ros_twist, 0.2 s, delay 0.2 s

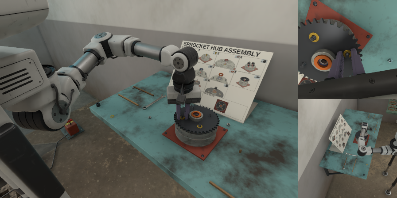R 542 -294 97, 1 0 -100, -45 90 0, 17. Base. Camera 75 -438 500, 71 44 -55, 47 -88 -9

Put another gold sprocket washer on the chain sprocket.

twist: {linear: {x: 0.000, y: 0.000, z: 0.000}, angular: {x: 0.00, y: -0.01, z: 0.00}}
gripper: {position: 0.032}
cmd_vel: {linear: {x: 0.000, y: 0.000}, angular: {z: 0.00}}
